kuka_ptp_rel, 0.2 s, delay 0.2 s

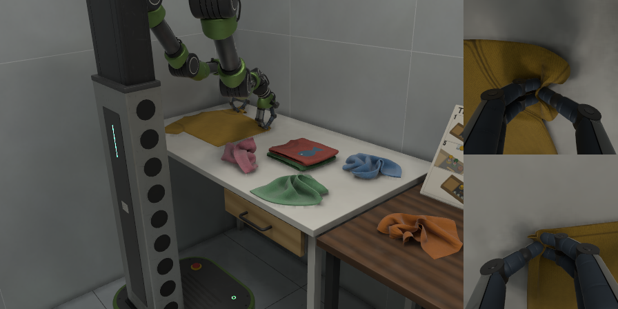R joints -40 31 54 -29 -57 -130, 580 143 795, -2 0 -100, -100 1 2, 0, tips 0 -5 140, 12 8 144, -12 7 144. L joints 25 32 53 35 -64 115, 653 430 795, -2 1 -100, 87 -50 -2, 0, tips 0 5 140, 12 -9 144, -12 -8 143. Torso joints 649. Base. Camera -698 -1333 1479, 55 75 -38, 79 -61 -5

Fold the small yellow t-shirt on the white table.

R: PTP_REL {A1 -0.07, A2 -0.16, A3 0.30, A4 0.01, A5 -0.15, A6 0.00}
R: SET_thumb({thumb_x 0.0, thumb_y 2.0, thumb_z -0.5})
R: SET_index({index_x 0.0, index_y -1.2, index_z -0.7})
L: PTP_REL {A1 0.12, A2 -0.12, A3 0.24, A4 0.00, A5 -0.17, A6 -0.03}
L: SET_thumb({thumb_x 0.0, thumb_y -1.2, thumb_z -0.5})
L: SET_index({index_x 0.0, index_y 1.9, index_z -0.5})
L: SET_middle({middle_x 0.0, middle_y 1.0, middle_z -0.8})
